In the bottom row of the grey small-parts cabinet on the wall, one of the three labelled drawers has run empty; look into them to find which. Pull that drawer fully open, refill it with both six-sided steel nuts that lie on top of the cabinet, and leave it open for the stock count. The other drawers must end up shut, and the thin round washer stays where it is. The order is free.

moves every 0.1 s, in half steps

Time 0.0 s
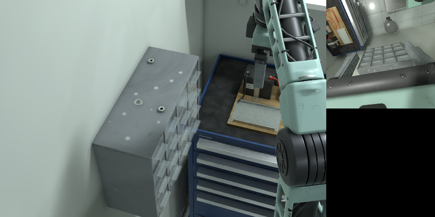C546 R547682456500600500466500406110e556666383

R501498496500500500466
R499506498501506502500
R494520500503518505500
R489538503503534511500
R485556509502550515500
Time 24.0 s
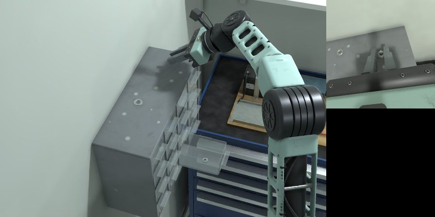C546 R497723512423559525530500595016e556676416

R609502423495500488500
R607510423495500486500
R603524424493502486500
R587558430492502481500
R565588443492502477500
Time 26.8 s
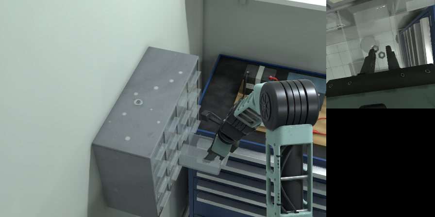C546 R521803488462591513534500594026e556683428

hold
R501490496e508496494
R503474497
R503450497
R505426495
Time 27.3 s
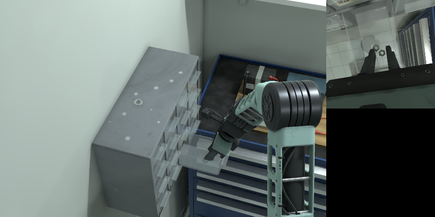C546 R521799488462591513534500594026e557681425

R506406493501500502534
R513396491504500507500
R518398488506500516500
R524408486509500527500
R525424484510500532500
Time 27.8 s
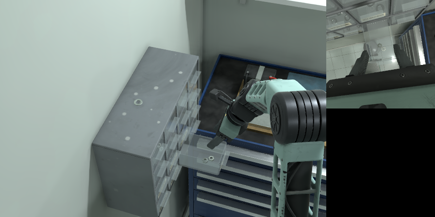C546 R524777487453587517534500594060e559673410

R525434484512500532500
R520444487509500527500
R515458490507500520500
R510474494505500512500
hold
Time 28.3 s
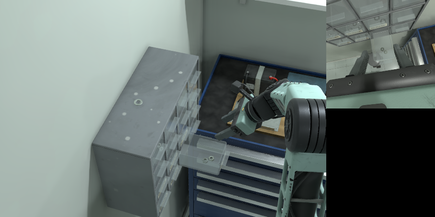C546 R528765484438575523534500594060e562670402

R501496496
hold
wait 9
R499500498499500502500
hold
hold
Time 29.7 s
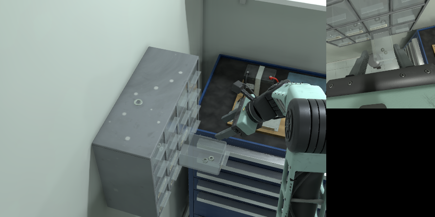C546 R528765484437574523534500594060e563670402

hold
hold
hold
hold
hold
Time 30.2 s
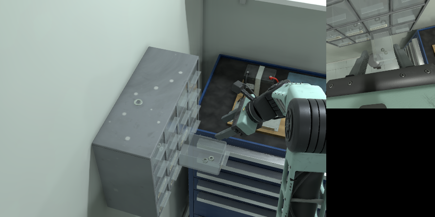C546 R528765484437574523534500594060e563670402

done
